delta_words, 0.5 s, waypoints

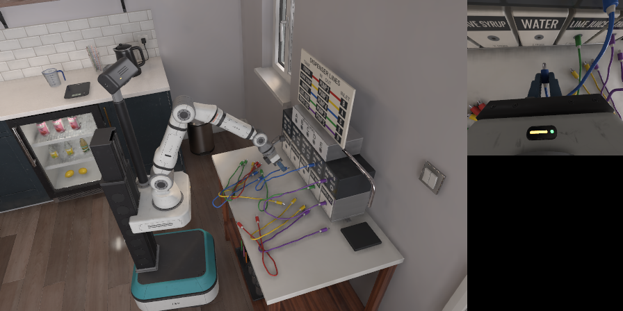R 183 1095 1247, 53 85 -3, 24 -19 -95, 15. Base. Camera 1997, -4 63 78, 100 6 0

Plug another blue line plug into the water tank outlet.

R right 66 down 49 away 14 ccw 1 close 15 B500500500
